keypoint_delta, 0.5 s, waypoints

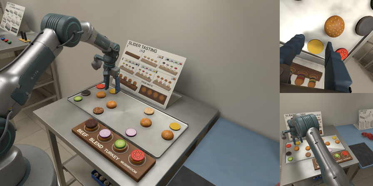R -157 611 1036, -10 99 3, -90 -10 43, 60. Base. Camera 648, 3 52 85, 100 -6 0

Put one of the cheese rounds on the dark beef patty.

R502519499484499508516503493 B500500500
